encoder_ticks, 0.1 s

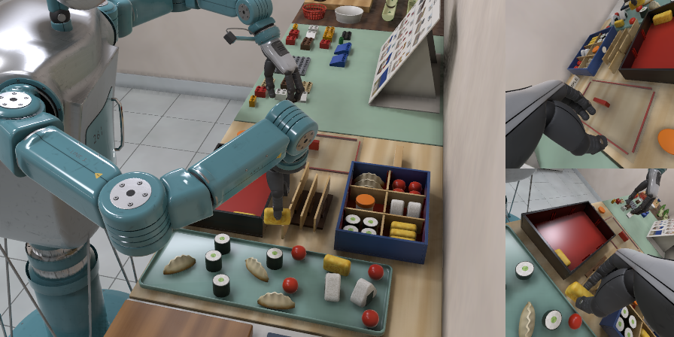R joints 94 42 -74 89 101 -82 -44, 535 -180 901, -1 -19 -98, 0 98 -19, 6, tips 15 31 125, 16 62 126, 7 44 69. L joints 97 68 -81 112 87 -57 4, 529 259 911, 0 0 -100, -77 64 0, 40, tips 15 -20 124, 21 -74 125, 4 -74 125. Torso joints 203. Base. Camera 550 -1079 1590, -6 83 -55, 100 6 -1
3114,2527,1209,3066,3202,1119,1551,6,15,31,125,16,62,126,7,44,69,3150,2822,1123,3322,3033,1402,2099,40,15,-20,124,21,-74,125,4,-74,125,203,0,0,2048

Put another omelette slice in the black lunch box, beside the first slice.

3157,2458,1150,3163,3123,1118,1795,0,16,36,123,16,57,125,7,44,69,3149,2822,1122,3322,3032,1404,2099,40,15,-19,124,21,-74,125,4,-74,125,204,0,0,2048
